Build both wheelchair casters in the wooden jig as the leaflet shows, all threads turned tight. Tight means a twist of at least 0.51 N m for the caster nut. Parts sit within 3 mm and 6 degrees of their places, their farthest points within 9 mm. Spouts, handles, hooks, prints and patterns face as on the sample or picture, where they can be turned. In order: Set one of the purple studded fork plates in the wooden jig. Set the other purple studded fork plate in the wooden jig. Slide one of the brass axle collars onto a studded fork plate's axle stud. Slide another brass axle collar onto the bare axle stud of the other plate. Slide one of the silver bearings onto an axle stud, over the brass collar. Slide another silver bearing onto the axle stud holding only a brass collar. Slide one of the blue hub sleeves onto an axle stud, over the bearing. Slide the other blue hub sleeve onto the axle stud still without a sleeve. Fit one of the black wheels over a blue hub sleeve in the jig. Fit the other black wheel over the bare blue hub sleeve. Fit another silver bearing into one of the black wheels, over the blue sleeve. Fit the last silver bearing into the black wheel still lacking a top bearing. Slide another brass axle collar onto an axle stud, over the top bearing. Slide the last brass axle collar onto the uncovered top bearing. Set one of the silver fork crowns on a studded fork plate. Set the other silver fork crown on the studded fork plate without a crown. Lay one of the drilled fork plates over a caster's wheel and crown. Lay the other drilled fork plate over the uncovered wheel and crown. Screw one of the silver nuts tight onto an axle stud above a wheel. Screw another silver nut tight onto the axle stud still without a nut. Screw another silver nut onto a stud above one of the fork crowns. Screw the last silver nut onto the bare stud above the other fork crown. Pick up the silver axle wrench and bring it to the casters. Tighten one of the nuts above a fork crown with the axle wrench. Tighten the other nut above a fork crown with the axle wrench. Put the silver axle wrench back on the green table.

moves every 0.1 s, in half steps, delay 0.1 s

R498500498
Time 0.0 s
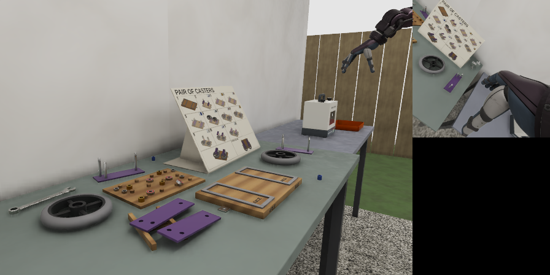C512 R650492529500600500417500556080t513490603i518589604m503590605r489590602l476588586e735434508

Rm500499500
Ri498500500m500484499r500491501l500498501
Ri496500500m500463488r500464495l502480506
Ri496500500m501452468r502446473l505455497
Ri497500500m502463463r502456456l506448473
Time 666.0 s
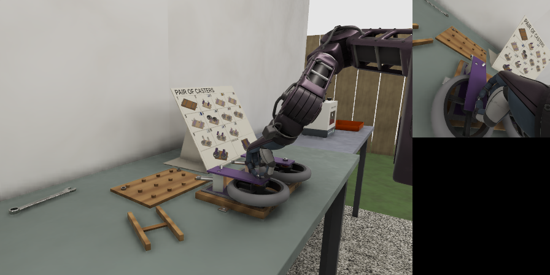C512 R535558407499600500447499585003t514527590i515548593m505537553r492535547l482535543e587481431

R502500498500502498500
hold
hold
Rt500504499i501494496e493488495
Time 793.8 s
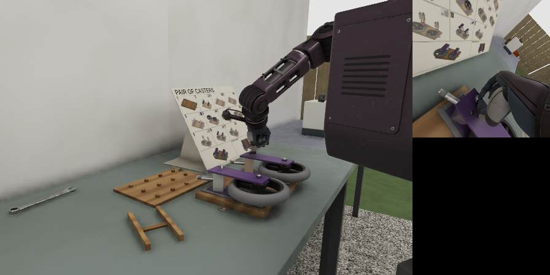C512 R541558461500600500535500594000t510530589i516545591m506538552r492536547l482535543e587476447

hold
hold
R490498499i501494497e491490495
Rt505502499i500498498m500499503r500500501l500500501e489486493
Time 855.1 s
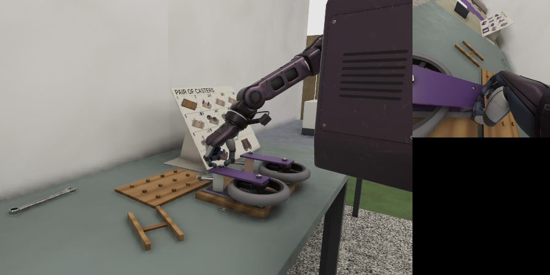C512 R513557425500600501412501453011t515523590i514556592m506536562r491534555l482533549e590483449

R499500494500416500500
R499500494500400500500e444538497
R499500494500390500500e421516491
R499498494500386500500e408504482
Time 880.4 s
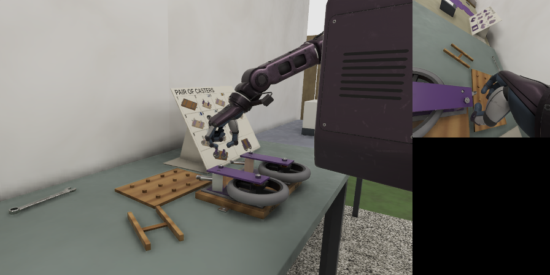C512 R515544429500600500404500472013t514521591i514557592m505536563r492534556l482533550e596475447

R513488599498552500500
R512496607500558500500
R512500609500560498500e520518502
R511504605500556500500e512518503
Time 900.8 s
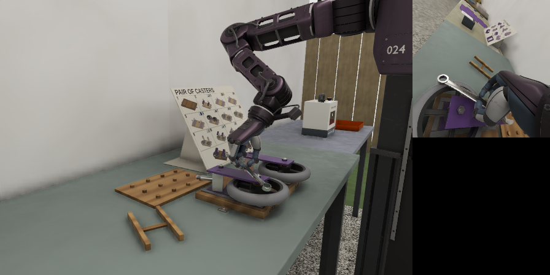C512 R527552407501600497410500456004t514526591i515547593m506538553r492536547l482536543e528473474

R500508500491500489500
R500512500487502485500
R500516498484502483500
R500516498487502485500
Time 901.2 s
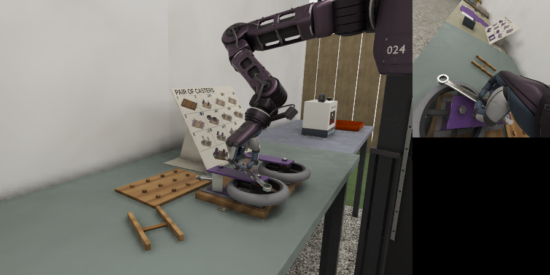C512 R527554407510599489410504457004t514526591i515547593m506538553r492536547l482536543e530473477

R500512498491500491500
R502510500495500494500
R502508498
R502506498
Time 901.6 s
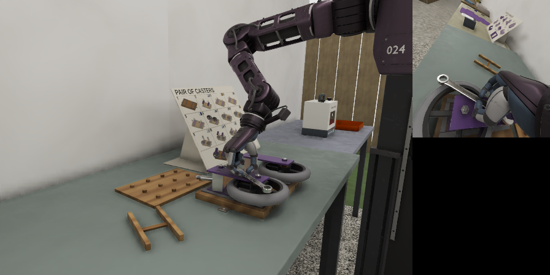C512 R527557407516597484410508457004t514526591i515547593m506538553r492536547l482536543e530473478

hold
hold
hold
Rt501507496
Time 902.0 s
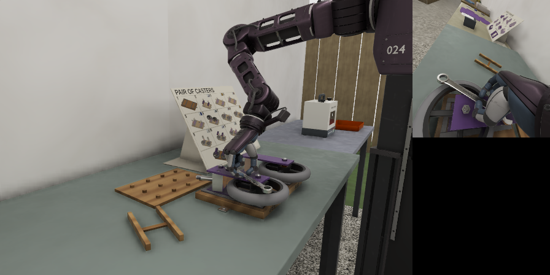C512 R527558407516597484410508457004t514526591i515547593m506538553r492536547l482536543e530473478

Rt501504498i501497498
Rt500499500i500501500
Rt500497500i500503500
Rt499495501i499505500
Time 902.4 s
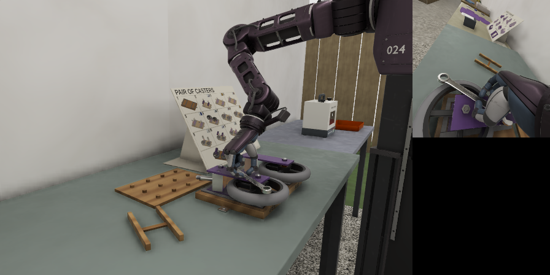C512 R527558407516597484410508457004t515526591i515547592m506538553r492536547l482536543e530473478

Rt500495500i499509500m500499503r500500501l500499502
Rt500499500i499506500m500499506r500499503l500499503
Ri500504499m500498506r500497504l500499503
Rm500500505r500499505l501498504
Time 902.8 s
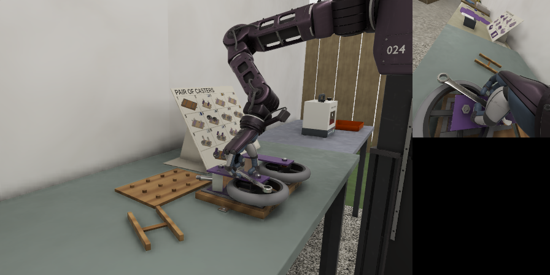C512 R527558407516597484410508457012t514521591i514555592m506537555r492535548l482535544e530473478

R502498500m500500504l500499503
R502494500r500500502
R500486498r500500502l500500501
R500476498l500500501
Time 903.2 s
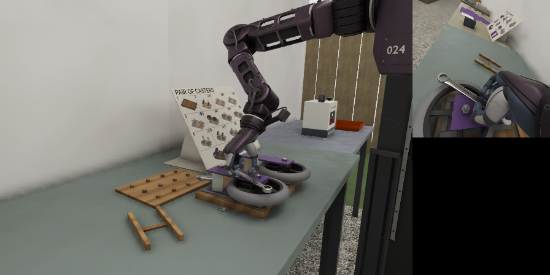C512 R527557407516597484410508457011t514522591i515556591m506536561r492534553l482533548e531473478

R502468498m500501501r500500502l501499502
R502466500
R502472498
hold
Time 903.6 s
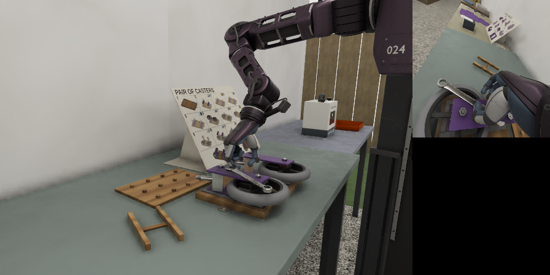C512 R527551407516597484410508457011t514522591i515556591m506537562r492534555l482532550e532470481

hold
hold
Ri500500501
Rt500498504i499504506m499500505
Rt500488511i500515512m499504520
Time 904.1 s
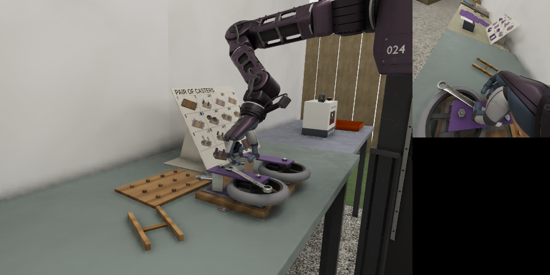C512 R527550407516597484410508457011t514522591i515556592m506537562r492534555l482532550e532470481

Rt501476513i503526512m499523537
Rt499472508i503527506m499543537
Rt498478502i504515502m500547523
Ri504507499m503534506
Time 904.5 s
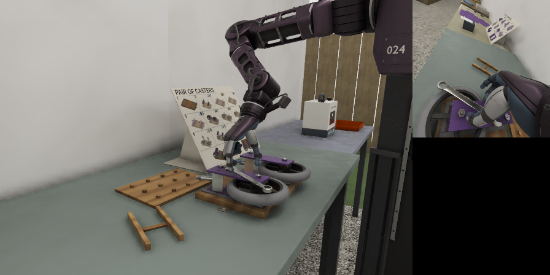C512 R527550407516597484410508457054t515501604i516582605m503555599r492534555l482532550e532470481

hold
Rm501506499
hold
Ri500501500
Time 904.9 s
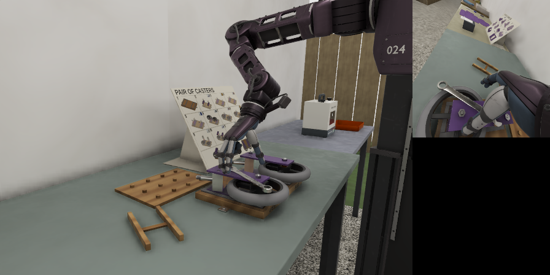C512 R527550407516597484410508457080t513490603i520589604m505590605r492534555l482532550e532470481

Rt500503501i500498501m500497500
R502498500500494500500t500516501i500485501m500488500
R504498500500488500500i500486501m500488500
R508496499502474502500i500489500m500488500
R512494499502462504500t500510499i500491499m500488500
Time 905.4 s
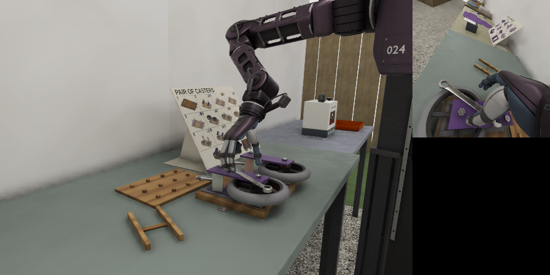C512 R527550407517597485413508451061t513504605i520575606m505579605r492534555l482532550e532469482

R514492499502452504500t500513500i500489500m500488500
R516492501502446504500t500508500i500489500m500488500
R516492501502442504500t500505500i500495500m500495500e512492517
R516492501500442504500t500503500i500496500m500495500e511496515
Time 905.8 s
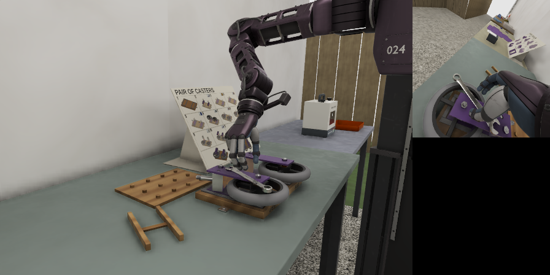C512 R530548408519598494439507421036t513515604i520563605m505564605r492534555l482532550e535467485

R516490499500442504500t500501500i500498500m500499500e504496504
R514490499500442504500t500499500m500499500e500494500
R516492499500442504500t500502500i500498500m500499500e498496498
R518492500498442504500t500501500i500499500
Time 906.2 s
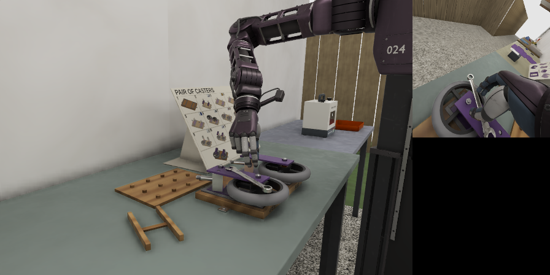C512 R533546408517598501470506405034t513516604i520561605m505563605r492534555l482532550e535466486

R518490498498442504500t500503500i500498500m500498500
R518492500498442504500t500501500i500501500
R518492500498442504500i500501500
R518492500498442504500i500501500
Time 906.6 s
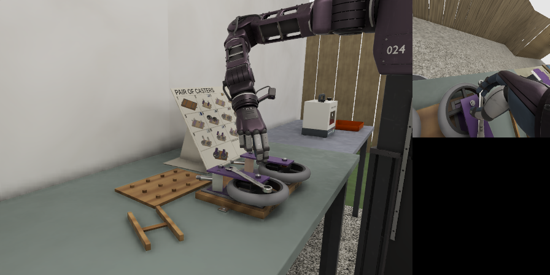C512 R536545409513599506511505401030t513518604i520560605m505561605r492534555l482532550e534465484

R516492499498450502500
R514494499498458502500
R510496499500472502500
R506498499500488500500
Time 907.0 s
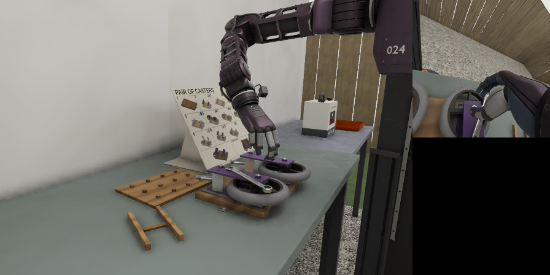C512 R538543409508599508543504410030t513518604i520561605m505561605r492534555l482532550e531465481

hold
hold
hold
B506502502
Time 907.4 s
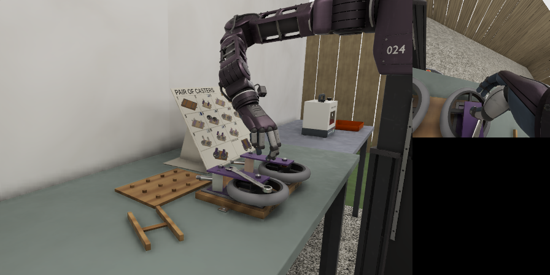C512 R539543409508599508545504411030t513518604i520561605m505561605r492534555l482532550e531465480

B519505507
B534508513
B543510516
B544511516
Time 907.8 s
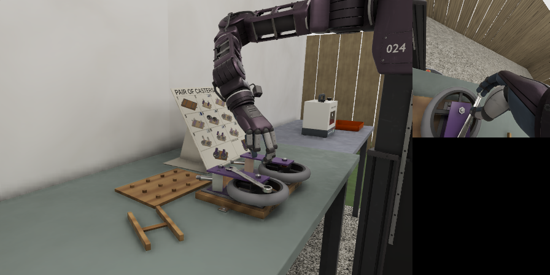C512 R533543399508599508547503412030t513518604i520561605m505561605r492534555l482532550e524465472

B536509514
B520505508
hold
hold
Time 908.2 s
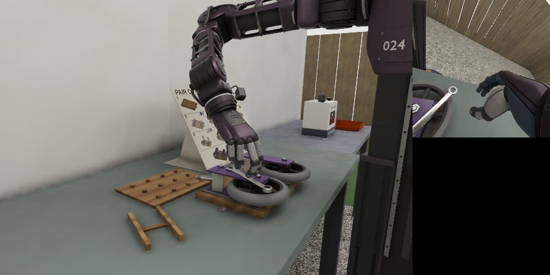C512 R523544383508599509550504414030t513518604i520561605m505561605r492534555l482532550e513465456

hold
hold
hold
hold
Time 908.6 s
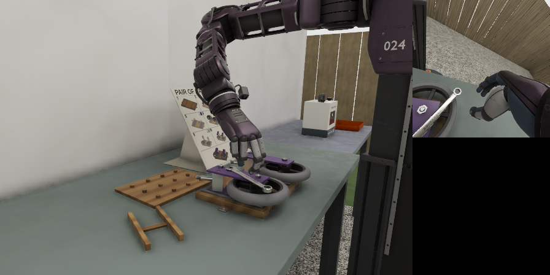C512 R525543385508599509550504414030t513518604i520561605m505561605r492534555l482532550e513465456

hold
hold
hold
hold
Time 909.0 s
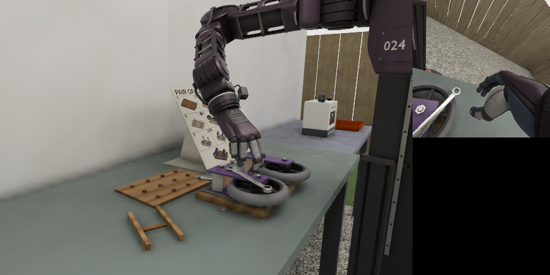C512 R525543385508599509550504414030t513518604i520561605m505561605r492534555l482532550e513465456

R504500498500492500500
R506502499500484500500
R510504501498470502500
R512506503496458502500
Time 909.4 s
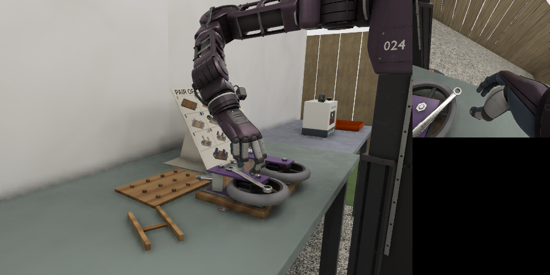C512 R525544385507599509557503418030t513518604i520561605m505561605r492534555l482532550e512466455

R516506503496448502500
R516506503498444502500
R516508503498444500500
R518508502496444500500e485506465
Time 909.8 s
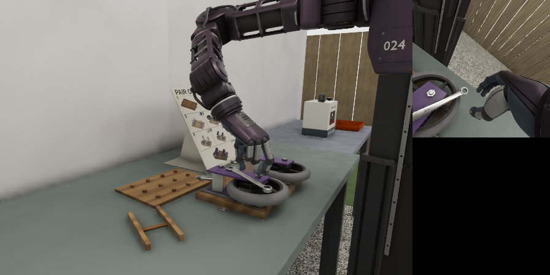C512 R528545386502600508583503444030t513518604i520561605m505561605r492534555l482532550e510467450

R518508502496442500500e485504463
R516506503496442500500e484502459
R516508503496442500500
R516508503496444500500
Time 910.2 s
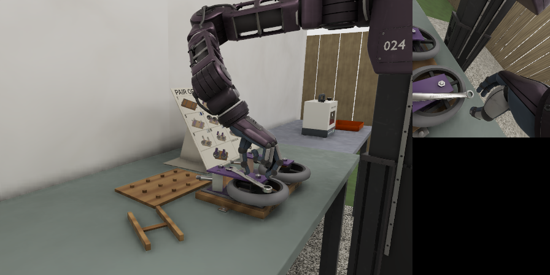C512 R531547387499600505599502487030t513518604i520561605m505561605r492534555l482532550e506468440

R516508505496444498500
R516506505498444498500
R516506505498444498500e490502457
R516506503498446498500
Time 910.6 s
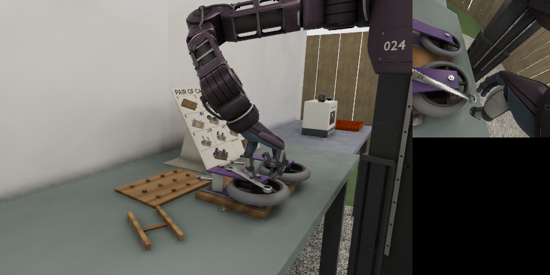C512 R534548388499600502598501522030t513518604i520561605m505561605r492534555l482532550e504470434

R514506503498452498500
R512506501498462498500
R506502501498478498500
hold
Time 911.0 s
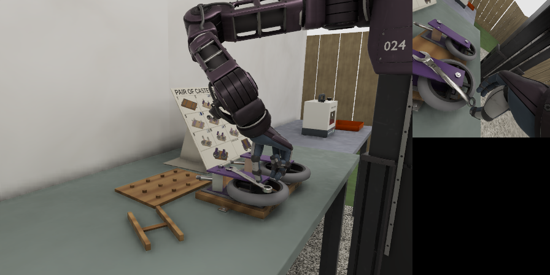C512 R536550388500600500586500552030t513518604i520561605m505561605r492534555l482532550e503471427

R502500500
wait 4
R504498500
hold
hold
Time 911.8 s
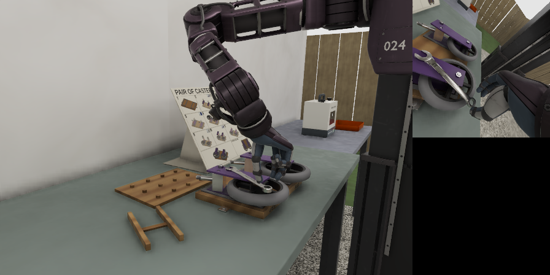C512 R537550388500600500585500552030t513518604i520561605m505561605r492534555l482532550e503471426

hold
R502502500
R502504500
R502508500
R500512500
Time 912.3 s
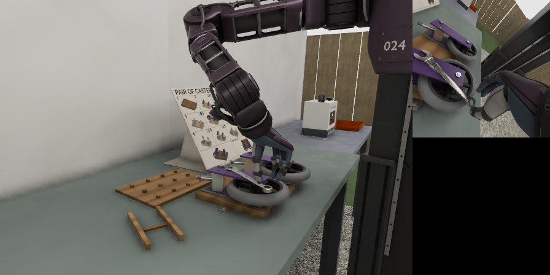C512 R537551388500600500585500552030t513518604i520561605m505561605r492534555l482532550e503471426

R500514500
R502516502502500502500
R502516500
R502516500
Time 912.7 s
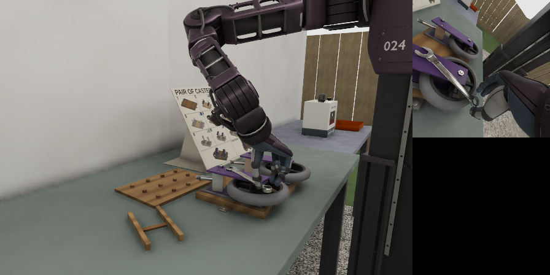C512 R536554388500600501585500552030t513518604i520561605m505561605r492534555l482532550e503473425

R502514500
R502510500
hold
R502502500
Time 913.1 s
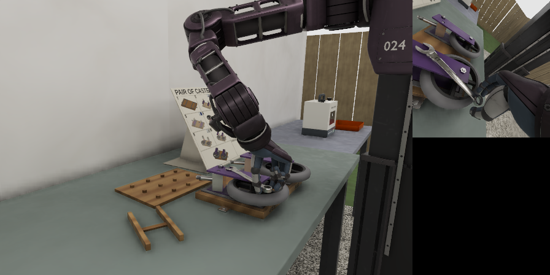C512 R536556388500600501585500552030t513518604i520561605m505561605r492534555l482532550e503474424

R502500500
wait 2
Rt500505500i500495500m500495500
hold
Ri500495500m500495500
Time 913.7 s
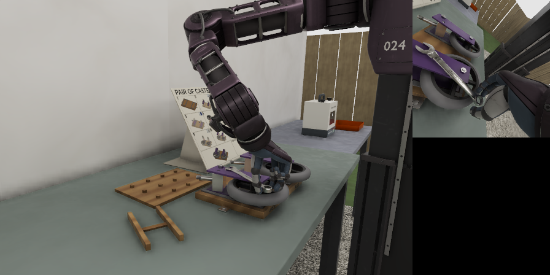C512 R536556389500600501585500552026t513520604i520559605m505559605r492534555l482532550e503475424

Rt500504500i500494500m500495500
Rt500504500i500494500m500495500
Rt500504500i500494500m500495500
Rt500502500i500494500m500495500
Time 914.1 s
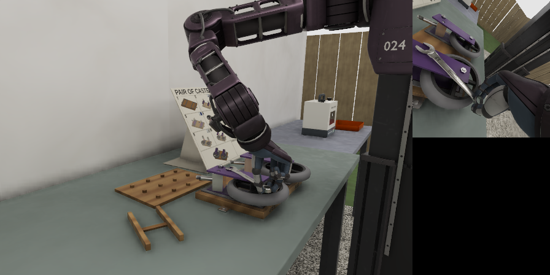C512 R536556389500600501585500552016t513524605i520552606m505553605r492534555l482532550e503475424

Rt500504499i499497499m500498499
Rt501512496i499495497m500496497r500500498l500501499
Rt502520493i498493497m499494496l500500498
Rt502520493i499492497m499492496r500500497
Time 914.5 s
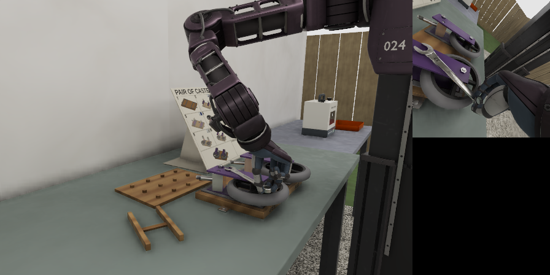C512 R536556389500600501585500552013t513526604i520551605m505552605r492534554l482533549e503475424

Ri499491497l501500498
Rt501517494r500500498l501500498
Rr500500498
Rr500500498l500500498
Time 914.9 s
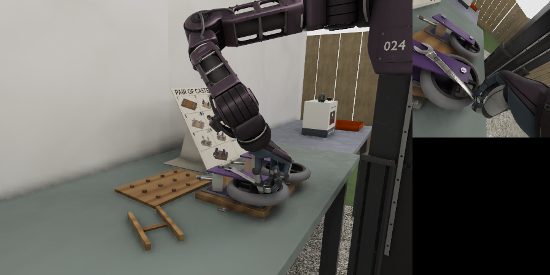C512 R536556389500600501585500552012t513526604i521551605m505552605r492534552l483533547e503475424

hold
Rr500500498l500500498
R500494496500502500500
R495484492500508498500
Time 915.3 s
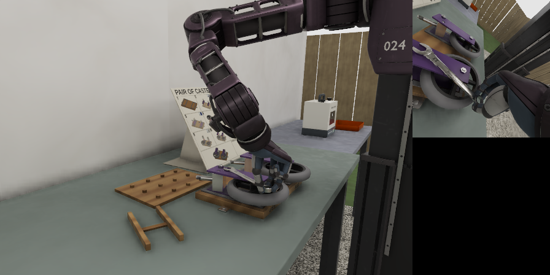C512 R536556389500600501585500552012t513526604i521551605m505552605r492533550l482533545e503475424

R487478485500516496500r499501498l500501499
R476480476502526496500
R467486471502534496500t501512497i498493498m500494498l500501499e498488504
R463494471500538498500r500501499l500501499
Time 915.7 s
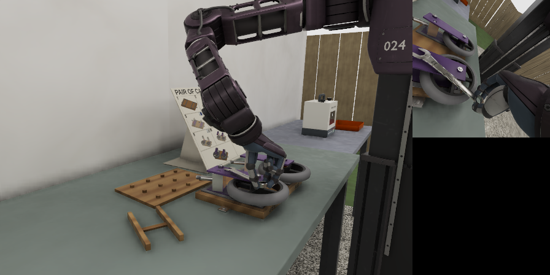C512 R532552385502600501592497540012t513526604i521551605m505552605r492534548l482534544e503473426

R463498473500538500500
R462498477500538502500t502513496r500501499
R462498481500540502500
R460500483500540500500
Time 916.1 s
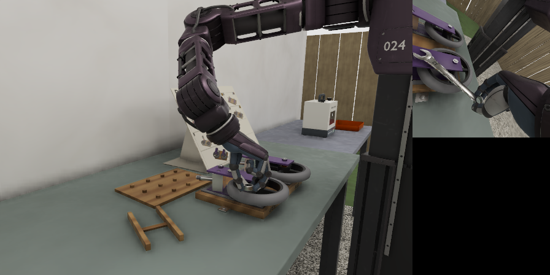C512 R524552380503600500599497513013t513526604i520551605m505552605r492535547l482535543e503472427

R461500487500540500500
R461500491500540500500t501514495i499492497r500501500l500501500
R461498495500540500500m500493497
R464498499500540500500t501515495e504494522
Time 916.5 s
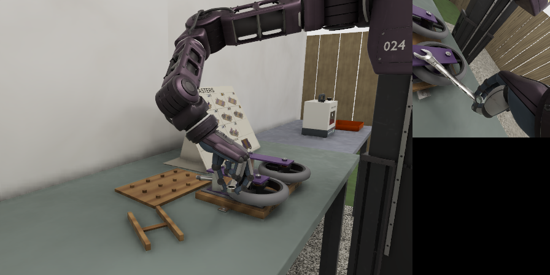C512 R516552378504600500599496484013t513526604i520551605m505552605r492536547l482535543e504473431

R464498501500538502500i498492497
R464500505500538502500t502516495
R467500509498540500500
R469498513500540500500
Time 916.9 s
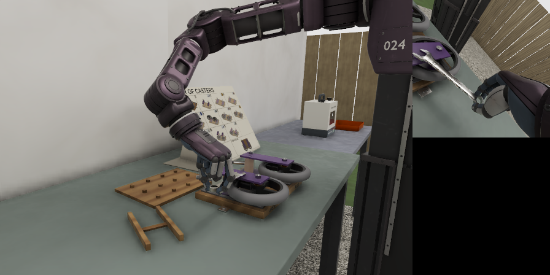C512 R508552378503600499590497457012t513526604i520551605m505551605r492536547l482536543e505472435

R471498515500538502500t502517494i499491497
R473498516500538502500m500492497
R478500518500538500500
R482500518500534500500t502518494
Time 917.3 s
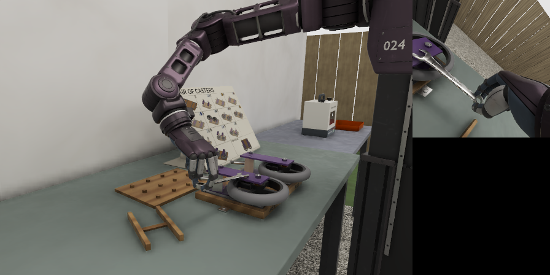C512 R501552382502600498575497434012t513526604i520551605m506552605r492536547l482536543e507472442

R487498513500524500500
R495498507
hold
hold
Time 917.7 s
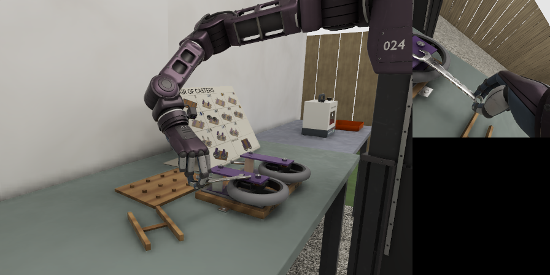C512 R499552384502600497565497424012t513526604i520551605m506552605r492536547l482536543e509472447

hold
R506498495
R509498491500498500500
R515498487500496500500e495496490
R518500482500494500500e495496488
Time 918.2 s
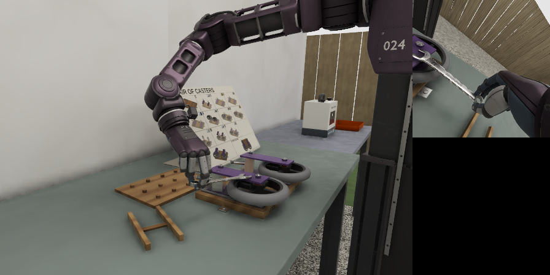C512 R500552383502600497565497424012t513526604i520551605m506552605r492536547l482536543e508471446

R522500480500492500500e495496488
R524500478500490500500
R528498473500484500500
R533498467500478500500
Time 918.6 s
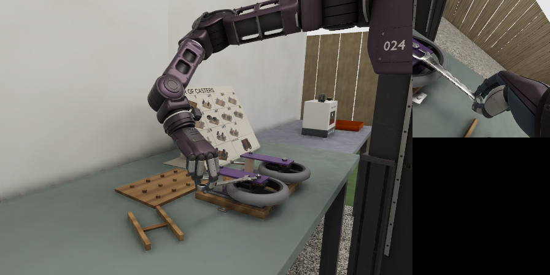C512 R503552380502600497569497428012t513526604i520551605m506552605r492536547l482536543e507471444

R537498465500474500500t503518494i498490496
R539498464500472500500
R539498468500470500500
R542498472500468500500
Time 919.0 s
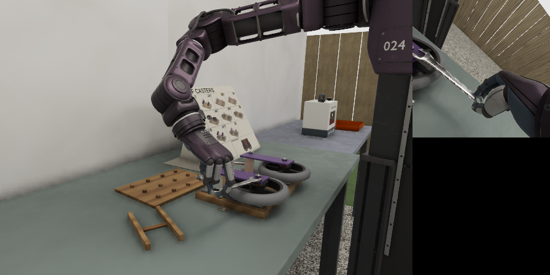C512 R511552372503600498582497443012t513526604i520550605m506552605r492536547l482536543e505473435

R544500474500468500500
R542500478500470500500e492498461
R535500487500476500500
R524498496500484500500
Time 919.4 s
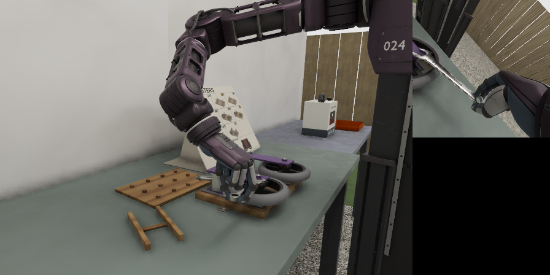C512 R518552367503600498592497461012t513526604i520550605m506551605r492536547l482536543e504473429

R512498503
R505498506
hold
hold
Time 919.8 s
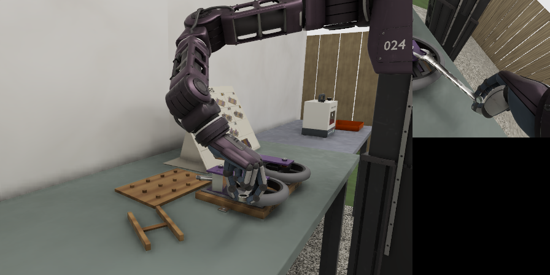C512 R521552367503600499594497467012t513526604i520550605m506551605r492536547l482536543e503473427

hold
R506500499502496502500
R506498501502494502500
R506498501500494500500
